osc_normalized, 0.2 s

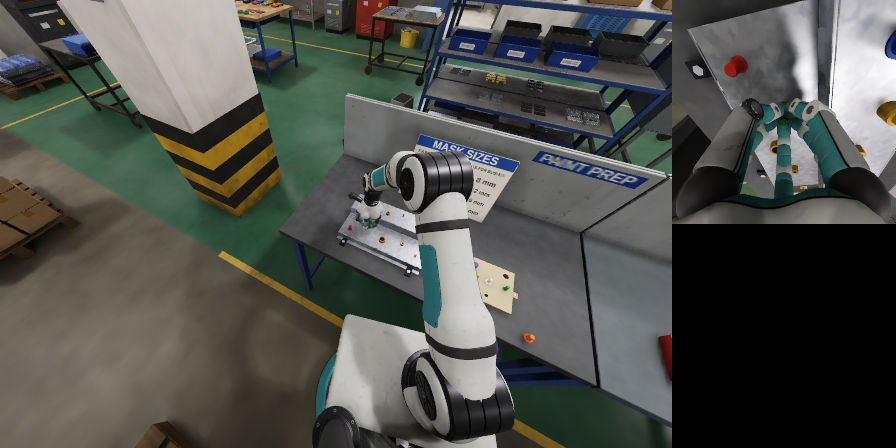R 616 210 62, -1 -1 -100, 19 -98 1, 7, tips 0 -12 146, 10 -3 146, 6 9 146, -7 10 146, -12 -4 146. Base. Camera 15 206 865, 57 14 -81, 24 -97 0

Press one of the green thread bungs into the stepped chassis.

[0.001, -0.002, 0.010, 0.000, 0.000, 0.000, 0.90, 0.000, -0.035, 0.016, 0.047, -0.012, 0.025, 0.025, 0.044, 0.025, -0.026, 0.039, 0.020, -0.044, -0.012, 0.022, 0.000, 0.000, 0.000]
